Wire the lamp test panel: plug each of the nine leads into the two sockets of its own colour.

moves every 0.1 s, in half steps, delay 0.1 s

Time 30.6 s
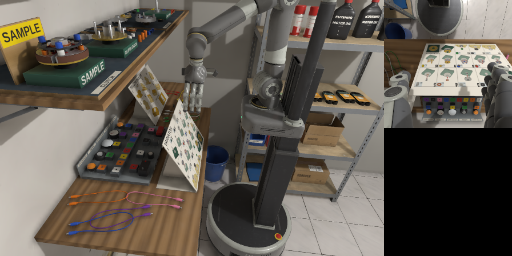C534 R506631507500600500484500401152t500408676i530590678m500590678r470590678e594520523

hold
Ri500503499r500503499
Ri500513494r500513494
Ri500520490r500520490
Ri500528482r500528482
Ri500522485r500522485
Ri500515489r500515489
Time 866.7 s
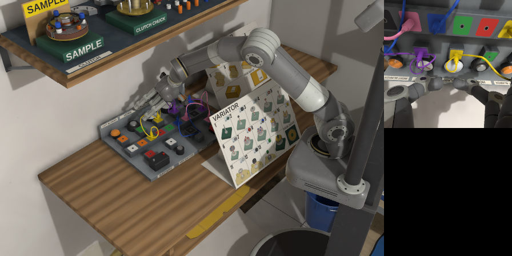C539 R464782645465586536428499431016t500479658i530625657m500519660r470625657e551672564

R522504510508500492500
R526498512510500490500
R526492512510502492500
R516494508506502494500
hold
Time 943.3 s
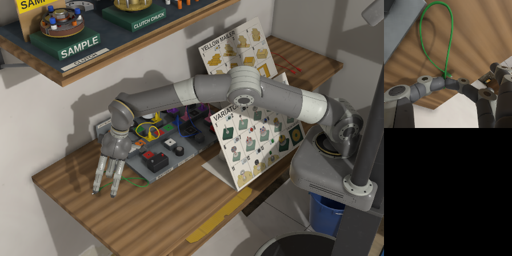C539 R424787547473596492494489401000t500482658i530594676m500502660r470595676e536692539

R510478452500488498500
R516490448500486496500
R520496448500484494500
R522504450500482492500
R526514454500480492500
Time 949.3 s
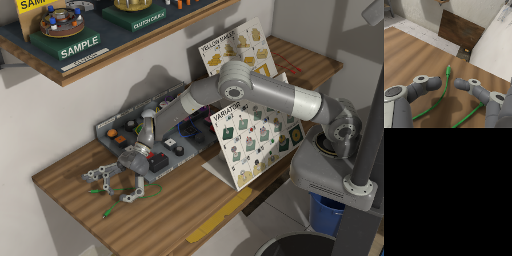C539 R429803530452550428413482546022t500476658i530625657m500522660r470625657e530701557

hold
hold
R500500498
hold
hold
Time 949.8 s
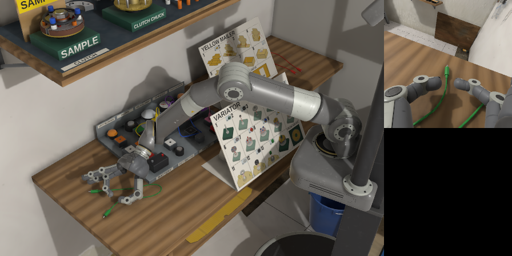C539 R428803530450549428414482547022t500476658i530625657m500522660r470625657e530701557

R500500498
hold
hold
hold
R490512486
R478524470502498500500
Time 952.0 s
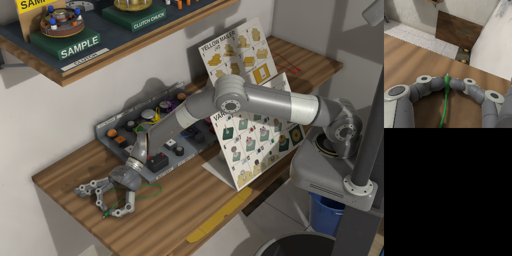C539 R422810521452550428413483546007t500482658i530625657m500512660r470625657e527710553

Rt500505500m500495500
Rt500500499m500499499
Rt500505497i500496503m500491494r500496503
Rt500510493i500493506m500483488r500493506
Rt500514491i500493506m500477484r500493506
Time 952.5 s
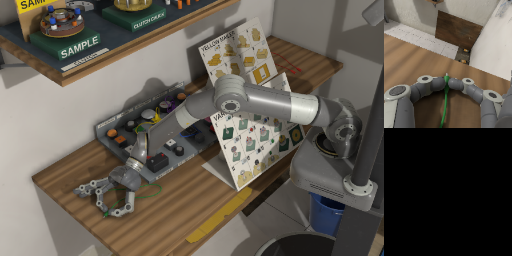C539 R422810521451550428413483547004t500483658i530623658m500510660r470623658e527710553

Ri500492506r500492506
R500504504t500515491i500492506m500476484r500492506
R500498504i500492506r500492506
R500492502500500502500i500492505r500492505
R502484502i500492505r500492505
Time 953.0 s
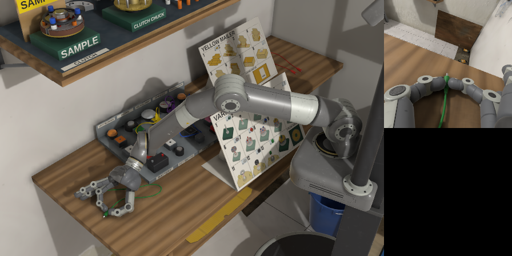C539 R421809521451550428413482547004t500483658i530612667m500510661r470613666e527709553

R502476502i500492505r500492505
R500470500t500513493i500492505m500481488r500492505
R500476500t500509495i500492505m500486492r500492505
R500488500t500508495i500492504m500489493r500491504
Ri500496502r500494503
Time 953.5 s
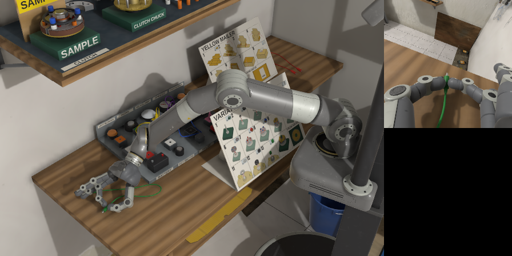C539 R422803521451549428414481547004t500483659i530600674m500510661r470601674e529705553

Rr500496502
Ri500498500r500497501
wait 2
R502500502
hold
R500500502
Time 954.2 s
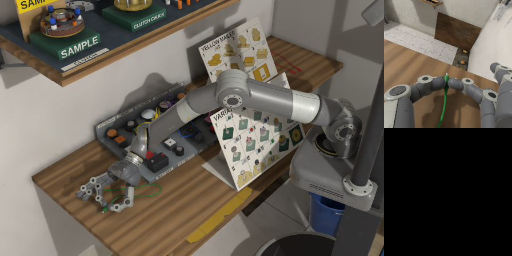C539 R422804521451549428413482547004t500483659i530595676m500510661r470594676e529705553

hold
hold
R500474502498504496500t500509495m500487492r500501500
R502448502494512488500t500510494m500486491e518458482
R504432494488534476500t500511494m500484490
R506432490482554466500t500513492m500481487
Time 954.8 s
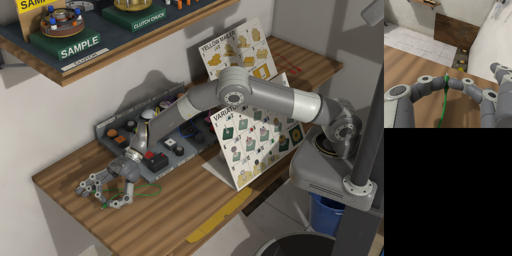C539 R422796522449550431416489554004t500483659i530595676m500510661r470595676e533696549

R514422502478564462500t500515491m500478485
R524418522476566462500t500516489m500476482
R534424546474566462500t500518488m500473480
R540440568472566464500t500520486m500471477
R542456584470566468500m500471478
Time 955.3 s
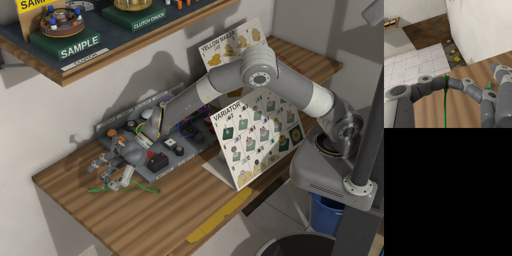C539 R426778526434558452459526588003t500483659i530595676m500510661r470595676e547676542

R544468592468566472500e550452502
R544474596464566474500e544460504
R542478598462564476500
R540478602460564478500
R538478604460564480500
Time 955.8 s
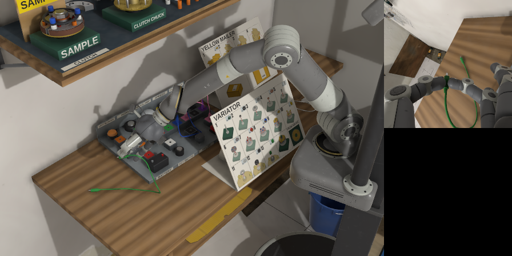C539 R439768555428566477532560573003t500483659i530595676m500510661r470595676e563661545

R538480600458564482500
R536482598456562484500
R536484598454562484500e512492510
R536488600452562486500e506496506
R536492594452562486500
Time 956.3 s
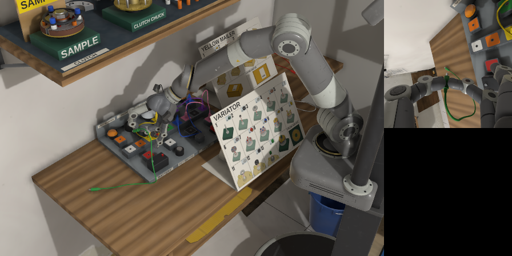C539 R449763583430571491570570511003t500483659i530595676m500510661r470595676e568657549

R538498594452562486500
R542504590450560486500
R546510586450560484500
R550516582450558482500
R552524578450556480500
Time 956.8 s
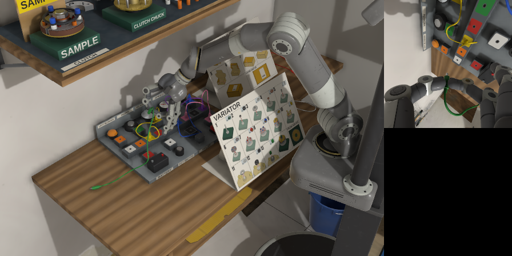C539 R460763606437577495567551446003t500483659i530595676m500510661r470595676e566658553

R554540580450554476500
R552560576452550474500
R536586556460542476500
R518602534472532480500
R506596514486516490500
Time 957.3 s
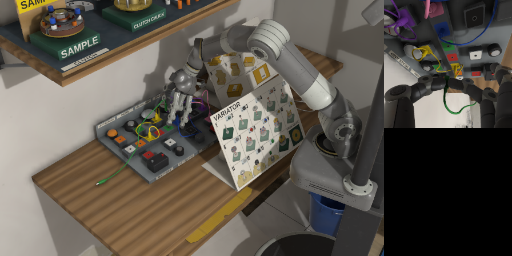C539 R474781627452587485532501405003t500483659i530595676m500510661r470595676e549673564

R502574504496504498500
R504538500
hold
Rt500519486i500499501m500473480r500499500
Rt500516489i500496502m500478485r500496501
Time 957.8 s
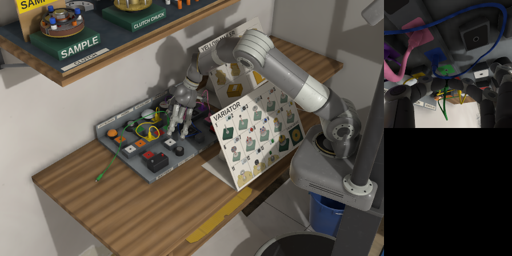C539 R474794628454587483528496404003t500483659i530595676m500510661r470595676e544678567

Rt500512491i500493503m500483489r500494502
R500500500t500510493i500496502m500486492r500497501
Ri500501500r500501500
Ri500503499
hold
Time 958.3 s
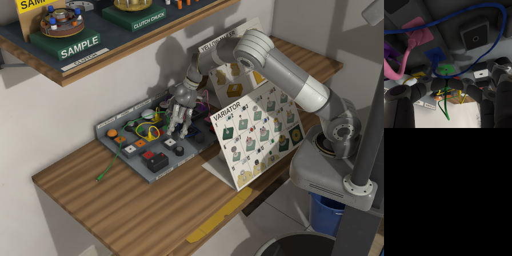C539 R474794628454587483528496404003t500483659i530591678m500510661r470591677e545678567

Ri500502499m500486491r500502499
R498502500498500506500
R498504502494498516500
R498508504494498516500
R500512502t500511493i500501499m500484490
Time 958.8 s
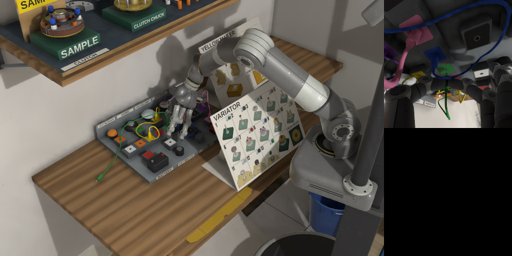C539 R474794628449584481529496404003t500483659i530593677m500510661r470594676e545678570

R500512498500500504500t500510493m500486491
hold
R502500502500500500500
hold
hold
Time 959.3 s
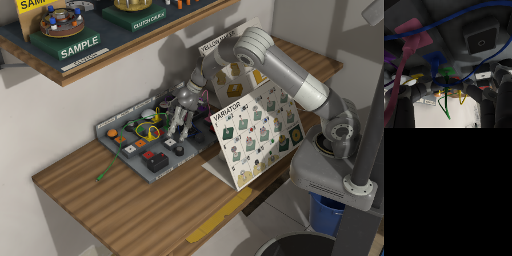C539 R474796628446582480529496405004t500483659i530594676m500510661r470594676e545679572

hold
R500502500
R500506500
R500508500
hold
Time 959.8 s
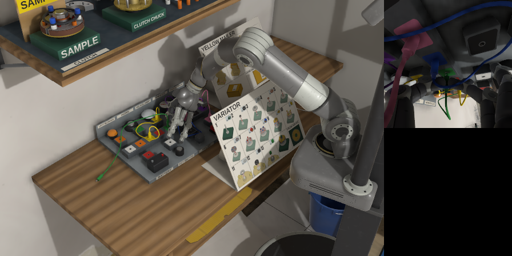C539 R474797628446582480530496405004t500483659i530594676m500510661r470594676e545679572

Rt500511493m500484490
Rt500513492m500481488r500501500
Rt500515490m500478485
Rt500517488m500475481
R500498500t500519487m500472479
R500494500t500520486m500471478
R502494500t500518487m500473480r500499500
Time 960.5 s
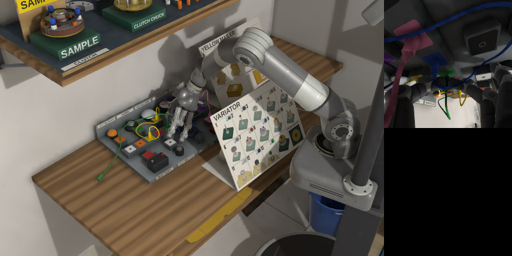C539 R474797628446582480530496405003t500483659i530594676m500510661r470595676e545679572

R504500500t500515489i500497502m500477484r500496501
R504508502t500512492i500494503m500482489r500494502
R502512502t500510493i500496502m500486491r500497501e492510498
Ri500499500r500500501
Rt500512492i500503499m500483489r500503499
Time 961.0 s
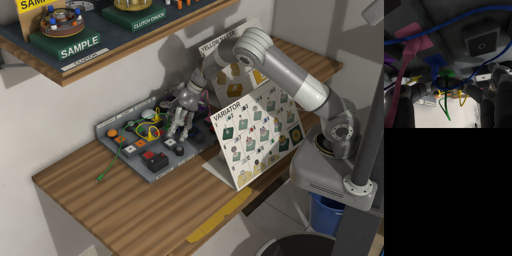C539 R474798628446582480530496405004t500483659i530590678m500510661r470590678e544680572

Rt500513491m500479486
Rt500515490i500503499m500477484r500502499
Rt500519487i500502499m500471478r500502499
R498504496502498496500t500524482m500464470
R496504496504498492500m500464469
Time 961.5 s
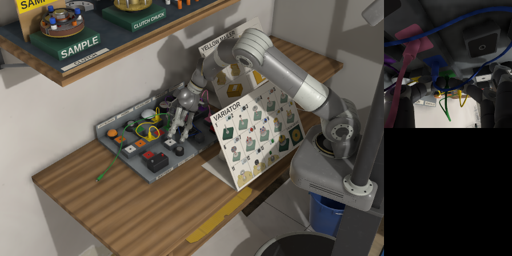C539 R474798628447582480530497405004t500484658i530594677m500511661r470594677e544680571

R496506496502500494500t500526481m500463468
R498510496
R500512498
R502514498
R500516498
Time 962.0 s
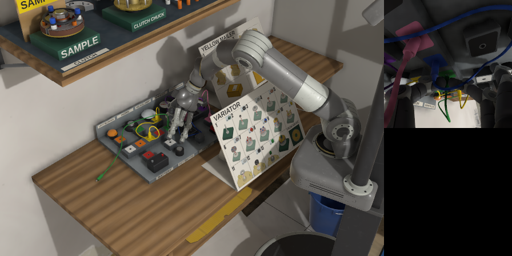C539 R474798628449584481530497405003t500484659i530595676m500511661r470594676e543680570

R500516496
R500518496
R500520496
R500522496
R502524496
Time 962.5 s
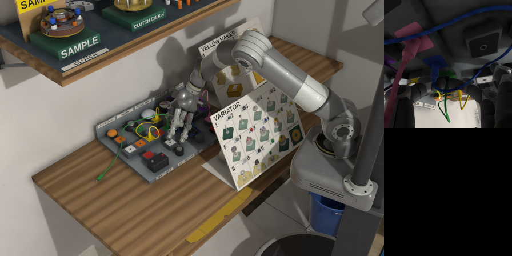C539 R474799628448583482530497405004t500484659i530595676m500511661r470594676e543681570

R502524496
R500520496
hold
hold
hold
hold
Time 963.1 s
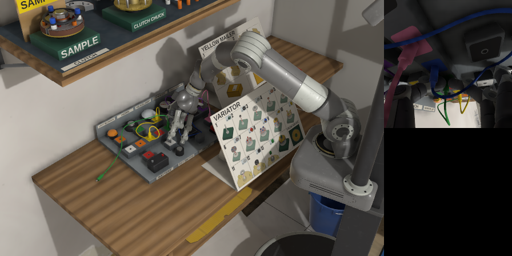C539 R474801628449584482530497405003t500484659i530595676m500510661r470594676e543682571

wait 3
R500506498t500526481m500463469r500501500
R500500498t500518488i500509496m500473480r500509495
Rt500505495i500520489m500493493r500517491
R500498498t500496499i500519489m500507499r500523486
R504494500t500495499i500516489m500510499r500516490
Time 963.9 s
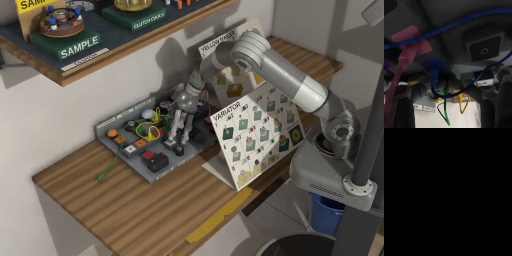C539 R474801628449584481530497405004t500483658i530610668m500510659r470610668e543682570

R510486502t500494499i500513490m500511500r500515488
R516478508502500498500t500496500i500511491m500506501
R516470512508500496500t500499500m500501501
R510464514516500490500
R502460512522500484500m500499500
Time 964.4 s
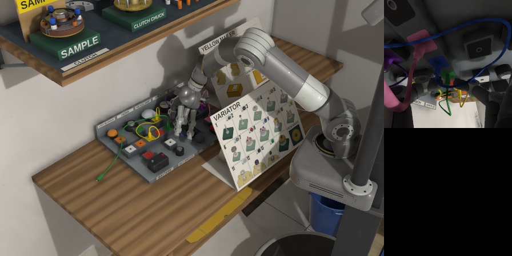C539 R477795630451586485530500405018t500478658i530624657m500520660r470624657e545678569

R496458514528500482500
R492458512528500484500
R494472508518500490500
hold
hold
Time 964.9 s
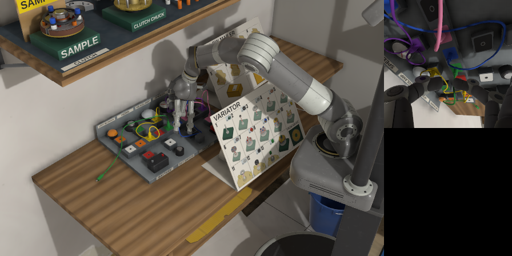C539 R477786633462592503531516406017t500479658i530625657m500519660r470625657e546675556

R500500500
hold
hold
R492476496510494496500t500498500m500502500
R484448488522486490500
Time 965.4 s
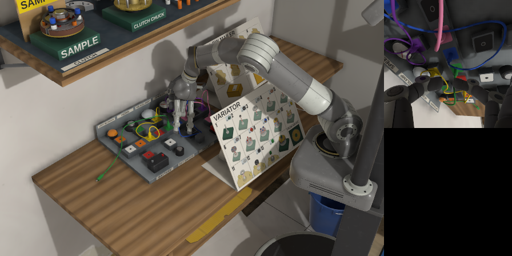C539 R477786633463593504531516406017t500479658i530625657m500519660r470625657e546675556

R476420478538474486500m500502500
R470406472552460482500
R460414460560454480500t500499500
R448430446560450478500
R442452438560448478500
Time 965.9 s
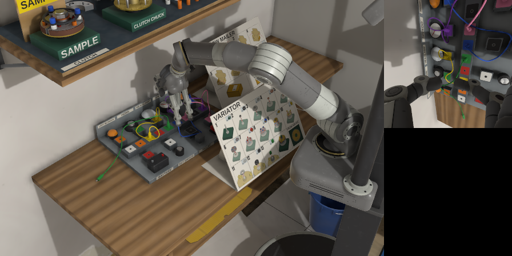C539 R469764626469589533563545436021t500477658i530625657m500521660r470625657e552672536

R444470438560446480500
R448482438560444482500
R450490440556442484500
R452496442554440486500
R454498446552438488500
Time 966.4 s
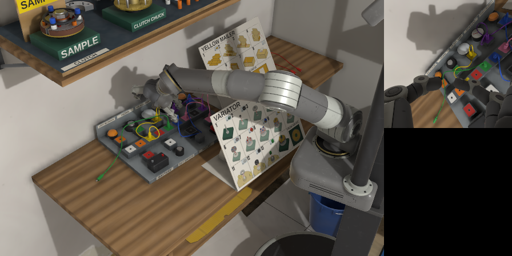C539 R452757608455567559588546514021t500476658i530625657m500521660r470625657e558680510

R456500446548436488500
R456502448544434488500
R456504450542432488500
R458506452538432490500
R460510456532434490500e502448598
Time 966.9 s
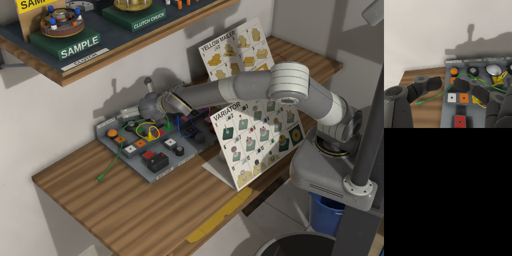C539 R439757593426550546560516579021t500476658i530625657m500521660r470625657e562671518

R460512458526436490500e497456608
R464516462522442490500
R468518468518446490500
R472524472514450490500
R474526478512452492500
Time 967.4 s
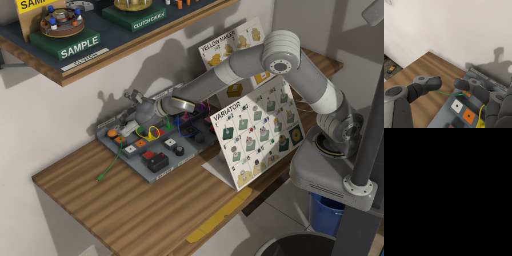C539 R429762582415551513511492599021t500476658i530625657m500521660r470625657e559664544

R476530480510454492500e480510588
R478534482508456490500e476518580
R480542486508454490500e470528576
R480548492508452492500e462542570
R480562494506448492500e450560562
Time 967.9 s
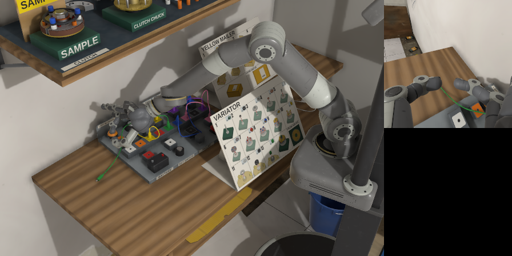C539 R423772575419557485470483594021t500476658i530625657m500521660r470625657e553668560

R478576496506442492500
R478586500504442494500
R476586506500450498500
R480582506498460500500
R486576502500472500500
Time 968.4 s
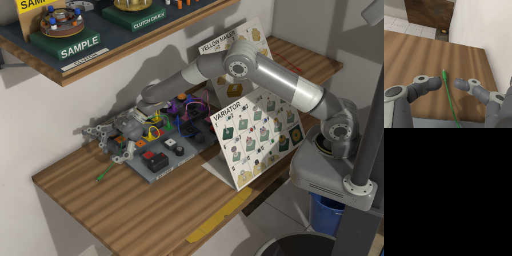C539 R417795572441562448425482564021t500476658i530625657m500521660r470625657e534698578

R492554502500484500500
R496522500
hold
R500498502
hold
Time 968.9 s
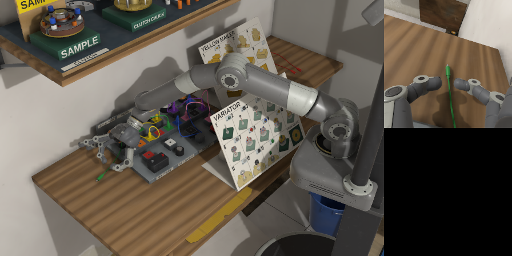C539 R416802572445562444421482558021t500476658i530625657m500521660r470625657e531706580

hold
R488514490
R474530480502500498500
R468538474
R470534476
R480522486500500502500
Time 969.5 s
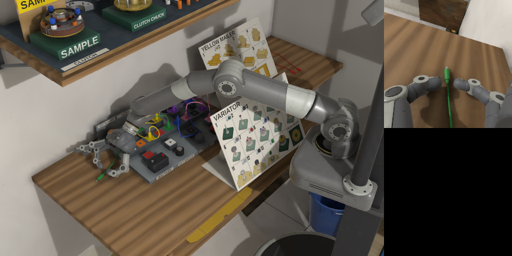C539 R411809568446563444420482558021t500476658i530625657m500521660r470625657e528716578

R490512494
R496510496
hold
hold
hold
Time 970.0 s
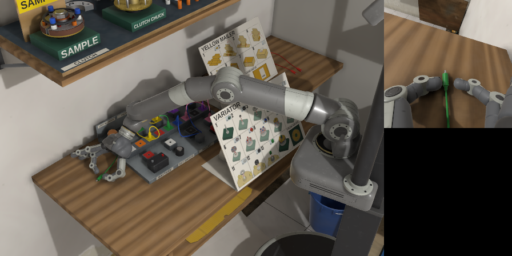C539 R409810567446562444420483558021t500476658i530625657m500521660r470625657e527718578

Rt500505500m500495500
hold
Rt500505500m500495500
Rt500504500m500495500
Rm500495500
Rt500503500m500495500
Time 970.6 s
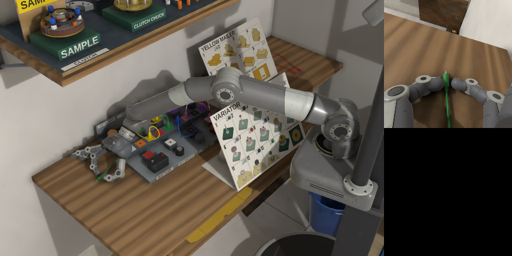C539 R409810566446562444420483558012t500480657i530625657m500516660r470625657e527718577

Rt500504500m500495500
Rt500504500m500495500
Rt500505500m500495500
Rt500502499i500499501m500496498r500500501
Rt500507496i500495505m500488492r500497503
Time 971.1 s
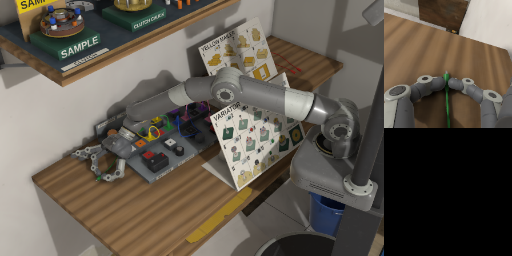C539 R409810566446562444420482558004t500483658i530625657m500510661r470625657e527718577

Rt500512492i500493506m500480485r500493506
R500504502t500514491i500493506m500477484r500493506
R500498502t500516491i500492506m500476484r500492506
R500492502t500516490i500492506r500492506
R500484500i500492506r500492506
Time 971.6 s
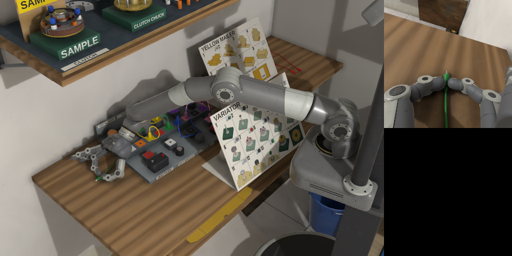C539 R409810566445562444420482558004t500483659i530616664m500510660r470617663e527717577

R500476500t500513492i500492505m500481488r500492505
R500470500t500510494i500492505m500486492r500492505
R500474500t500508495i500492505m500488493r500492505
Ri500492504r500492505
Rr500492505
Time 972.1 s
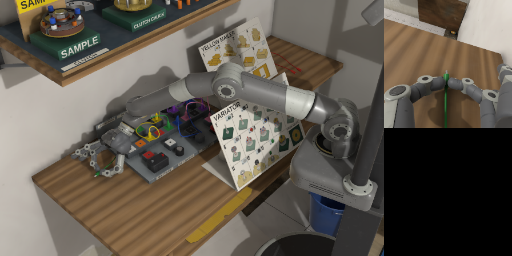C539 R409804566445562444421482558004t500483659i530604672m500510661r470605671e528713577

hold
Ri500496502r500496502
R502486502502500502500t500510494i500495502m500486491
R502464504504500506500m500485491
R498436512512502516500r500499500
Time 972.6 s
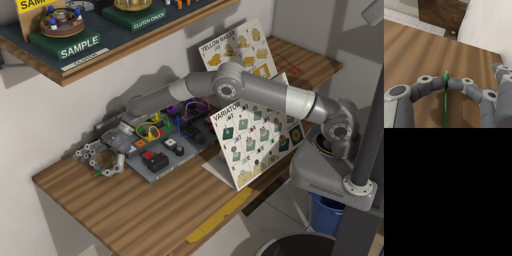C539 R409803566445562444421481558004t500483659i530597675m500510661r470597676e529712577

R494418530526506530500r500499500
R498404544540502536500r500498500
R508398550552494534500t500511493m500484490
R522408556562486528500t500513492i500501500m500481488
R542432562568482522500t500515490m500478485
